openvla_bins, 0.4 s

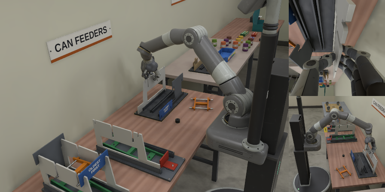R 58 -129 1875, 19 58 79, -88 -26 40, 0, tips 0 -14 175, 30 10 178, 0 10 178, -30 10 177. Base. Camera 1748, -7 -88 -46

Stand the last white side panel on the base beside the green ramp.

124 108 107 127 122 125 0 128 129 127 128 127 128 128 127 128 128 127 128 128 128 128
